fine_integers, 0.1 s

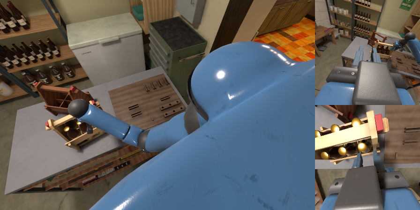R 574 -40 219, 35 -7 -93, -26 -97 -3, 34. L 270 404 444, 96 -24 -13, -24 -97 5, 26. Base. Camera 78 -49 878, 37 -39 -84, -72 -69 0
57419,-4019,21879,30387,-4112,5731,3354,27000,40357,44438,22121,-2171,19340,2611,0,0,0

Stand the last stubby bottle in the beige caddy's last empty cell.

55725,-7440,21543,30315,-4977,5986,5954,27002,40267,44476,22126,-2178,19345,2611,8,10,1
